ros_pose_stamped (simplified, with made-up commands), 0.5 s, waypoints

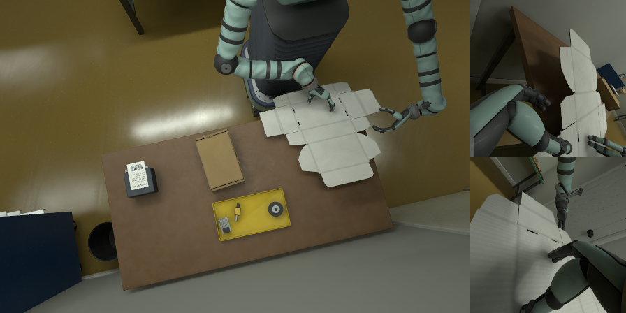R 402 7 731, 39 2 -92, 56 79 25, 81, tips 14 -7 103, 18 89 104, 4 90 105. L 523 210 776, -46 -88 -10, -79 36 50, 62, tips 13 -2 105, 18 -77 105, 3 -77 105. Base. Camera 706 -438 1975, -13 3 -99, 22 97 0
right_pose: {position: {x: 0.4020, y: 0.0071, z: 0.7313}, orientation: {x: 0.317, y: 0.927, z: 0.073, w: 0.184}}
right_gripper: {position: 0.0806}
right_thumb: {thumb_x: 0.0135, thumb_y: -0.0074, thumb_z: 0.1030}
right_index: {index_x: 0.0178, index_y: 0.0892, index_z: 0.1042}
right_middle: {middle_x: 0.0038, middle_y: 0.0900, middle_z: 0.1048}
left_pose: {position: {x: 0.5229, y: 0.2098, z: 0.7763}, orientation: {x: 0.534, y: -0.514, z: 0.186, w: 0.644}}
left_gripper: {position: 0.0622}
left_thumb: {thumb_x: 0.0128, thumb_y: -0.0019, thumb_z: 0.1046}
left_index: {index_x: 0.0177, index_y: -0.0766, index_z: 0.1052}
left_middle: {middle_x: 0.0035, middle_y: -0.0769, middle_z: 0.1053}
base: {forward: 0.0000, left: 0.0000, turn_left: 0.000}

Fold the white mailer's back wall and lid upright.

right_pose: {position: {x: 0.4026, y: 0.0072, z: 0.7305}, orientation: {x: 0.317, y: 0.927, z: 0.075, w: 0.185}}
right_thumb: {thumb_x: 0.0136, thumb_y: -0.0062, thumb_z: 0.1031}
right_index: {index_x: 0.0178, index_y: 0.0890, index_z: 0.1043}
right_middle: {middle_x: 0.0039, middle_y: 0.0899, middle_z: 0.1049}
left_pose: {position: {x: 0.5251, y: 0.1513, z: 0.7732}, orientation: {x: 0.499, y: -0.549, z: 0.169, w: 0.649}}
left_gripper: {position: 0.0621}
left_thumb: {thumb_x: 0.0128, thumb_y: -0.0026, thumb_z: 0.1040}
left_index: {index_x: 0.0177, index_y: -0.0764, index_z: 0.1050}
left_middle: {middle_x: 0.0035, middle_y: -0.0762, middle_z: 0.1053}
base: {forward: 0.0000, left: -0.0001, turn_left: 0.000}
